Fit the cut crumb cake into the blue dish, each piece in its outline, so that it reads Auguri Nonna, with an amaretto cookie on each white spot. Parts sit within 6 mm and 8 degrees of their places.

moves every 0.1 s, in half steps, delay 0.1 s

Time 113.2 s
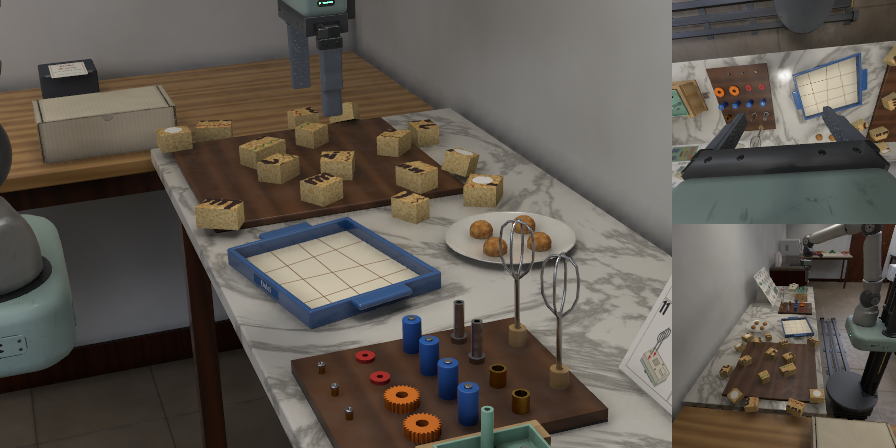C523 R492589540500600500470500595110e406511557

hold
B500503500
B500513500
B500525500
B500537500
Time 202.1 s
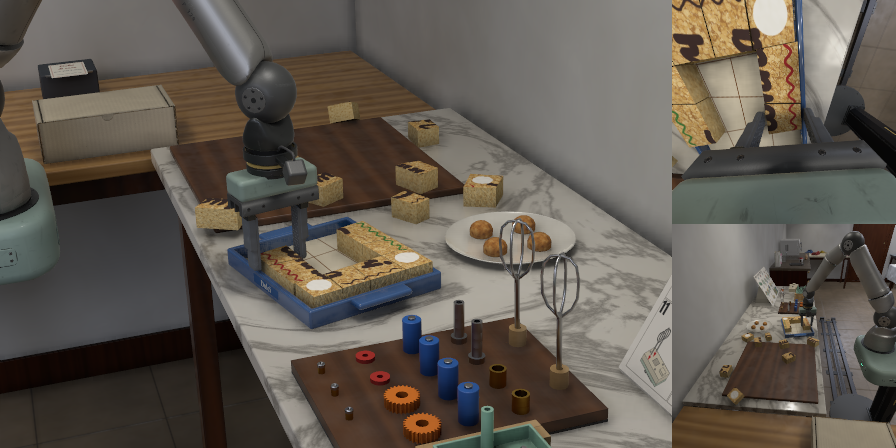C523 R475656582500600500413500452056e422528602

R520456550500512496500
R535474584501526494500
R543488600503534493500
R544496603503538493500
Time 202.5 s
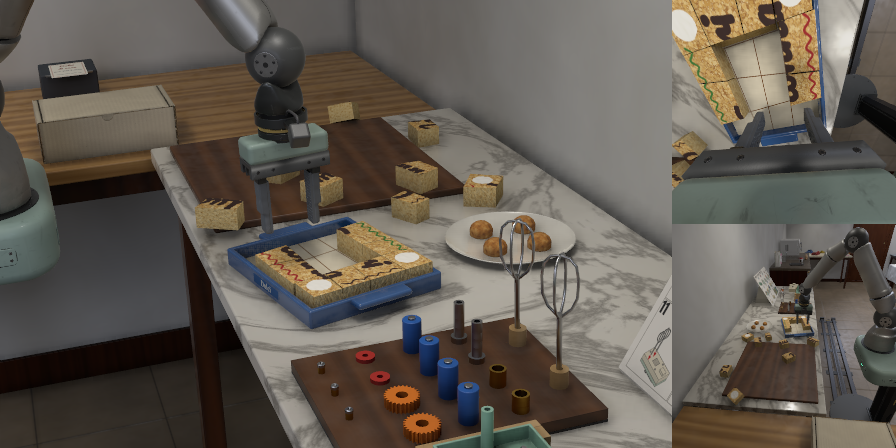C523 R481647595504600501407504464056e418524608

R545498601506538492500e513508557
R545500604506538492500e513510557
R544500603506538492500e512512554
R544500603506540492506
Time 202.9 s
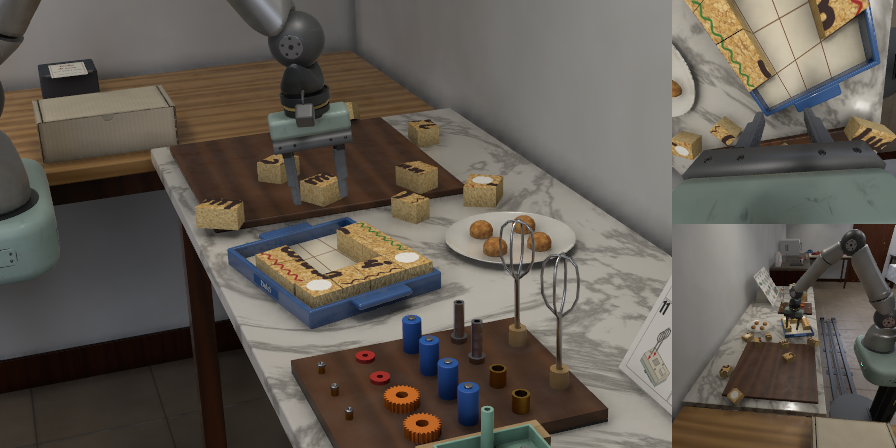C523 R491647618510599503401510492056e420526620

R544500603508540493500
R545500601511538492500
R545500601511538492500
R544500603510538494500
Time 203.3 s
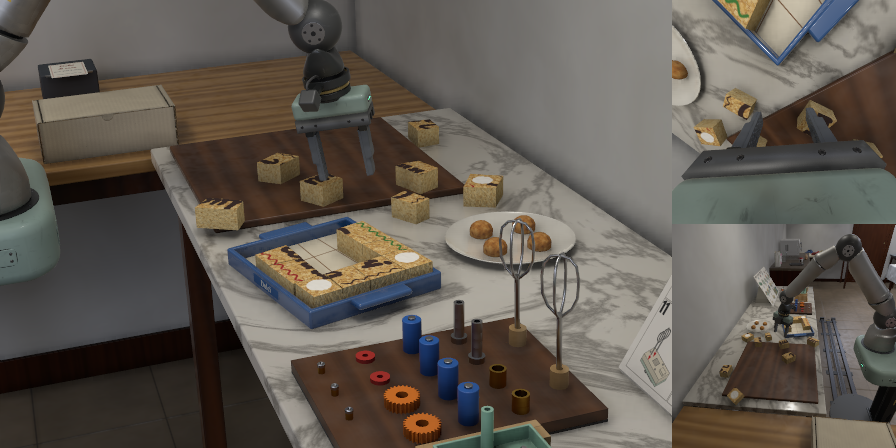C523 R501647641517598505404515523062e423529633

R544500603510536494500
R543498600511536492500
R545498601511538492500
R545500604512538493500
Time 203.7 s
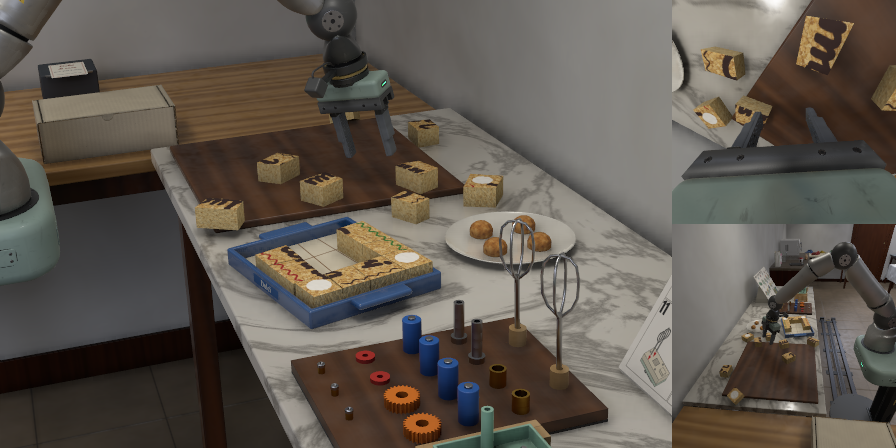C523 R511647663524597507415517550062e425535646

R544502603514536494500e503542568
R542500602514538494500
R544498603514538494500
R545500601516536494500
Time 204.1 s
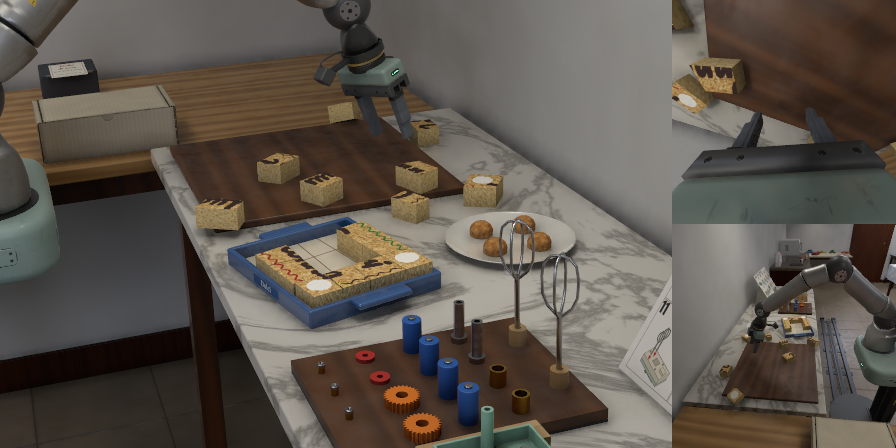C523 R519647684530595509432515572062e426545661

R545500601516536494500
R544500603516536494500
R544502603517534493500
R543504596516532494500
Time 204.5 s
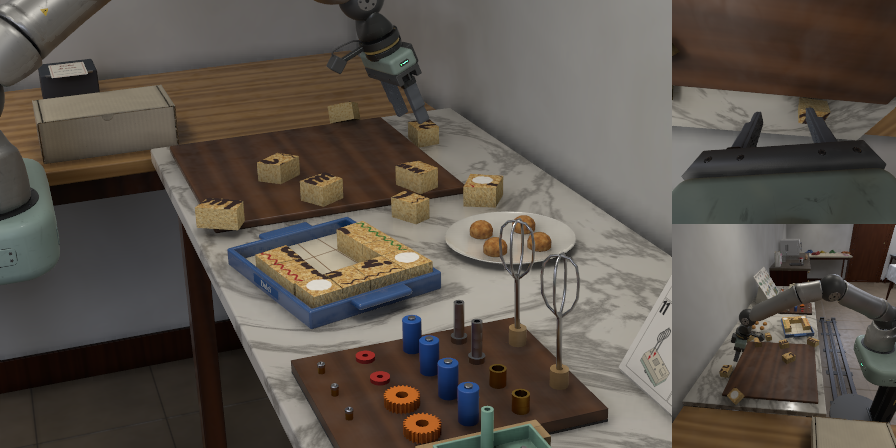C523 R530647709537592511458506590062e428559673

R533510578511520496500
R523514558505508498500
R515508529
hold
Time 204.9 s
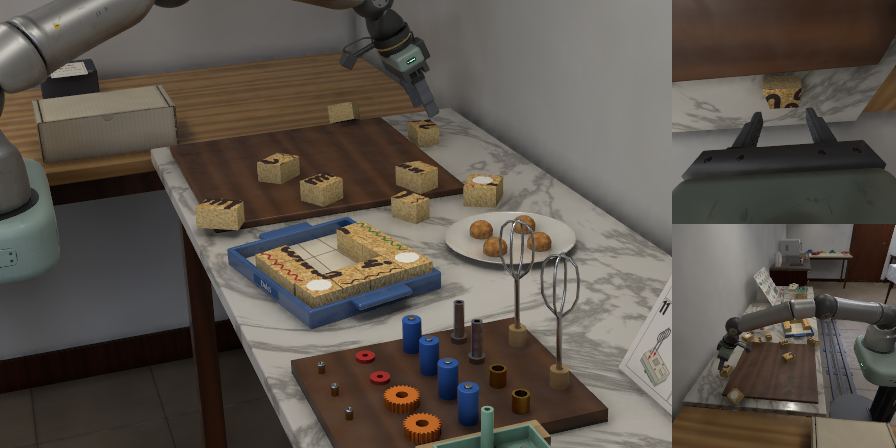C523 R536649725540591512470501595062e433576679

hold
hold
R498522499
R499542497502498501500
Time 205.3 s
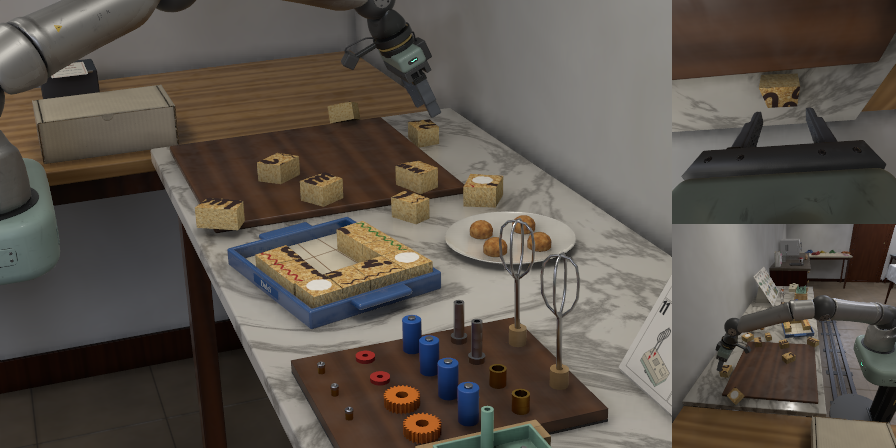C523 R537649725540591512470501595062e434578679

R499544497
R501528498
R497514501
R500506500
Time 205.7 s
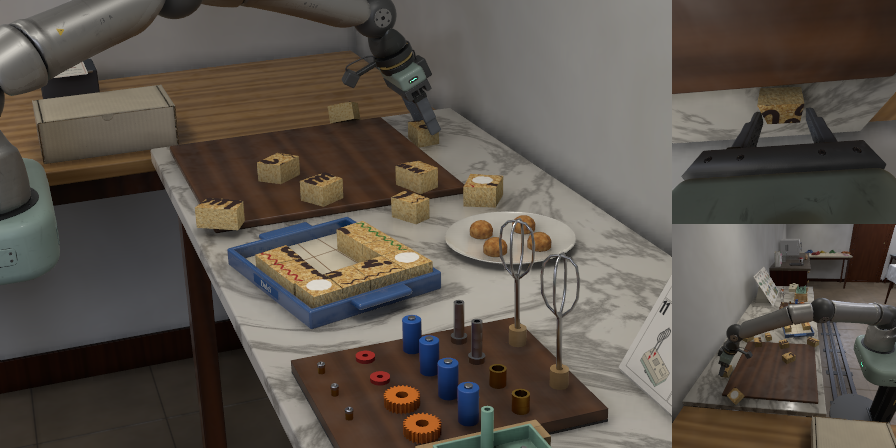C523 R537657725540591513469500595062e435581679

hold
hold
R500500500500500500490
hold
hold
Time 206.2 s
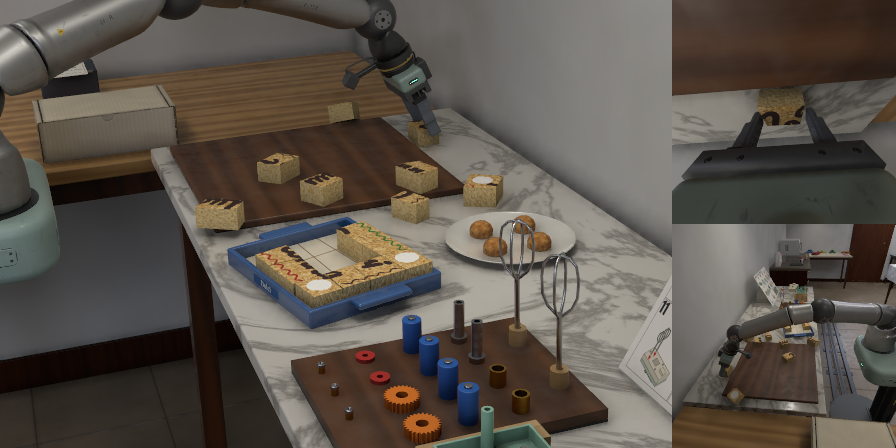C523 R537658725540591513469500595053e435581679

hold
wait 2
R499474497
R497446492502504501500
R488434470505522507500
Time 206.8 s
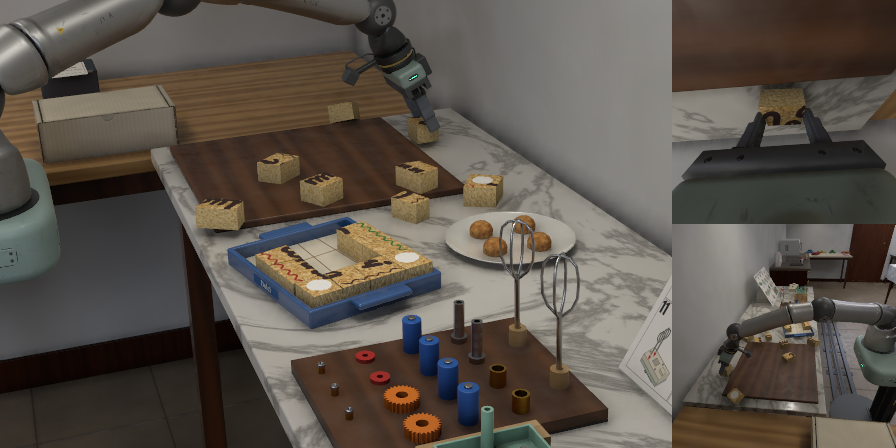C523 R536654724540591513469500595054e434580679

R477440442510540516500
R471456422512550521500e479440488
R467476411512554521500
R466492408510556520500
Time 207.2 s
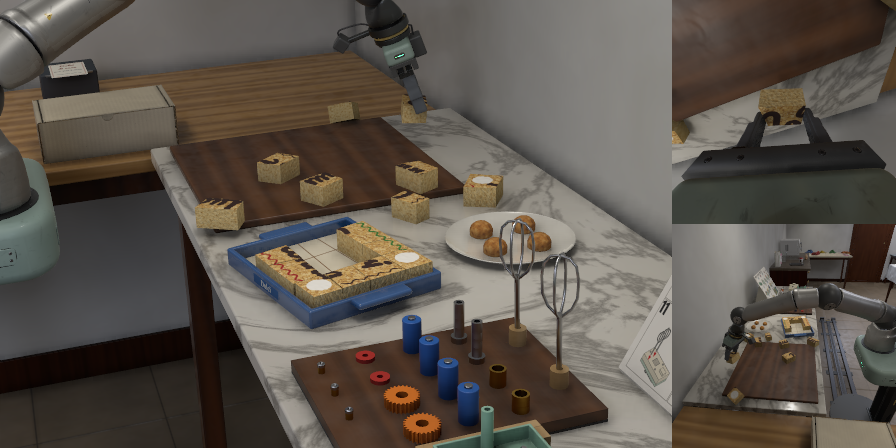C523 R531643711532594509501490600054e430567677

R465498406508556520500
R465500408506556520500
R465500408504558520500
R465500408503558517500
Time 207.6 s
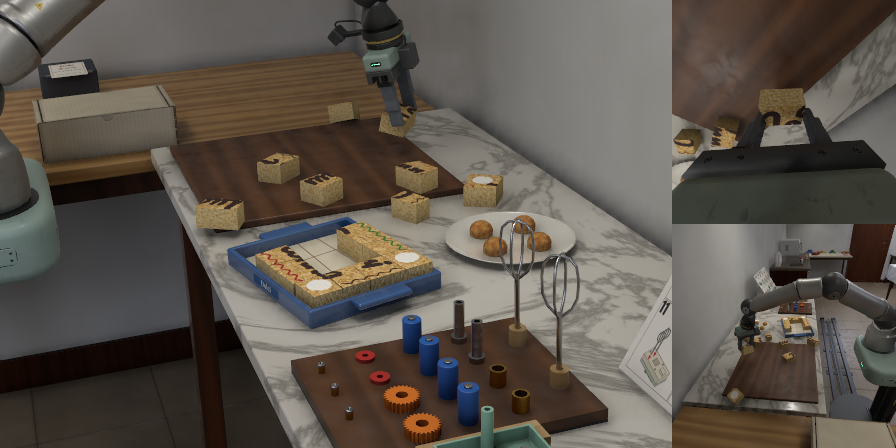C523 R523642690520598504544487589054e427557673

R465500408501558516500
R465500408498558517500
R465500408498558517500e499492493
R465500406496558513500
